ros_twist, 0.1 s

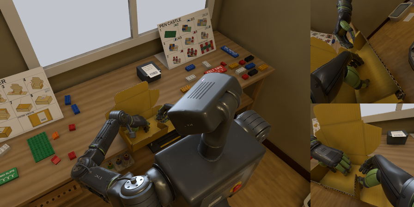R 469 -142 55, 6 71 -70, 100 -2 6, 14, tips 14 33 124, 21 62 125, 4 62 125, -12 63 122, -28 64 109. L 480 -23 17, 7 -1 -100, 0 100 -1, 54, tips 16 -11 124, 21 -80 125, 4 -81 125, -13 -81 122, -27 -84 109. Base. Camera -212 334 1082, 57 -37 -73, -55 -84 0

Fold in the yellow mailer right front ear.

right_twist: {linear: {x: -0.081, y: 0.082, z: 0.006}, angular: {x: -0.02, y: -0.03, z: 0.04}}
right_gripper: {position: 0.014}
right_thumb: {thumb_x: 0.000, thumb_y: 0.000, thumb_z: 0.000}
right_index: {index_x: 0.000, index_y: 0.000, index_z: 0.000}
right_middle: {middle_x: 0.000, middle_y: 0.000, middle_z: 0.000}
right_ring: {ring_x: 0.000, ring_y: 0.000, ring_z: 0.000}
right_little: {little_x: 0.000, little_y: 0.000, little_z: 0.000}
left_twist: {linear: {x: 0.000, y: 0.000, z: 0.000}, angular: {x: 0.00, y: 0.00, z: 0.00}}
left_gripper: {position: 0.052}
left_thumb: {thumb_x: 0.000, thumb_y: 0.000, thumb_z: 0.000}
left_index: {index_x: 0.000, index_y: 0.000, index_z: 0.000}
left_middle: {middle_x: 0.000, middle_y: 0.000, middle_z: 0.000}
left_ring: {ring_x: 0.000, ring_y: 0.000, ring_z: 0.000}
left_little: {little_x: 0.000, little_y: 0.000, little_z: 0.000}
cmd_vel: {linear: {x: 0.000, y: 0.000}, angular: {z: 0.00}}
